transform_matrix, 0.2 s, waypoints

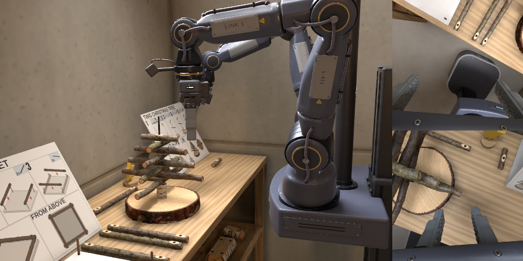R 487 -137 278, 33 13 -93, 35 -94 0, 38. L 331 330 342, 0 0 -100, 34 -94 0, 110. Base. Camera 29 1238 535, 30 -93 -20, -95 -30 -2
right matrix: 0.875 0.353 0.332 0.487 0.329 -0.936 0.130 -0.137 0.357 -0.004 -0.934 0.278; gripper: 0.038
left matrix: 0.941 0.339 -0.001 0.331 0.339 -0.941 -0.001 0.330 -0.001 0.000 -1.000 0.342; gripper: 0.110
base: 0.000 0.000 0.000

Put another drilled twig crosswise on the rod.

right matrix: 0.833 0.453 0.317 0.480 0.422 -0.892 0.165 -0.190 0.357 -0.004 -0.934 0.265
left matrix: 0.941 0.339 -0.001 0.331 0.339 -0.941 0.001 0.330 -0.001 -0.001 -1.000 0.342
